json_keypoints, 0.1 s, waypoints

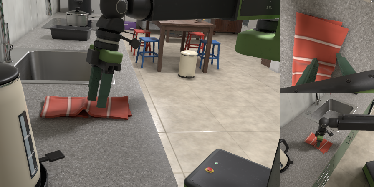R 256 916 954, 4 19 -98, -94 33 3, 50. Camera -272 1434 1261, 55 -75 -36, -79 -61 6
{"arm": {"points": [251.3, 893.2, 1071.3, 289.0, 904.6, 952.6, 222.5, 927.7, 954.5]}}

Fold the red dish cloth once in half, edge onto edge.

{"arm": {"points": [238.0, 887.8, 1070.3, 273.7, 902.9, 952.1, 208.3, 906.2, 950.9]}}
